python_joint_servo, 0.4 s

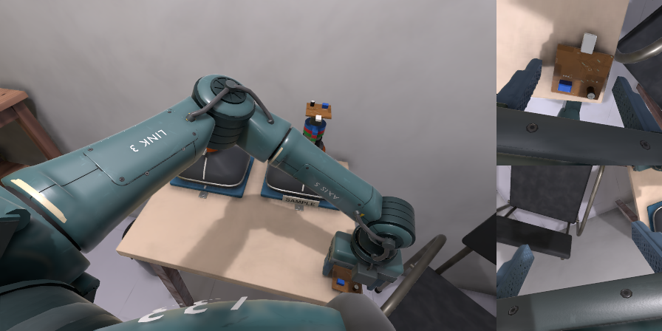R joints -14 139 35 88 137 -101 24, 397 -316 473, 0 0 -100, 0 100 0, 110. L joints 88 -5 -115 87 -91 65 97, 361 -90 29, 0 0 -100, 6 -100 0, 80. Torso joints 327. Base. Head 23 44. Camera 105 32 539, 66 28 -69, 39 -92 0
right.servo_j([-0.252, 2.422, 0.609, 1.536, 2.396, -1.757, 0.427])
right.gripper.move(0.110)
left.servo_j([1.535, -0.088, -2.002, 1.526, -1.587, 1.138, 1.688])
left.gripper.move(0.080)
torso.move(0.327)
base.move(0.000, 0.000, 0.000)
head.move(0.401, 0.768)

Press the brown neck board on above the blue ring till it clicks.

left.servo_j([1.514, -0.094, -2.017, 1.509, -1.604, 1.123, 1.687])
